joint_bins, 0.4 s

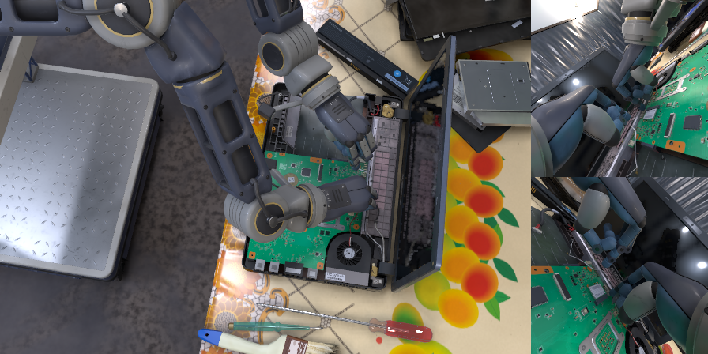R joints -11 80 -40 81 -39 -63 51, 874 -178 29, 37 17 -91, 83 38 41, 0, tips 17 37 67, 14 41 105, 5 37 62, -8 34 56. L joints 15 85 46 79 -45 -27 -22, 860 -129 54, 43 -41 -81, -59 55 -59, 0, tips 18 -37 67, 15 -37 103, 5 -37 62, -9 -34 56. Torso joints 550. Camera 790 -483 936, -8 33 -94, 99 16 -2

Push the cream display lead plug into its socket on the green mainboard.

128 128 128 128 128 128 128 0 128 128 128 128 128 128 128 128 128 128 128 128 131 123 125 136 135 124 125 0 128 128 128 127 126 128 128 128 128 128 128 128 128
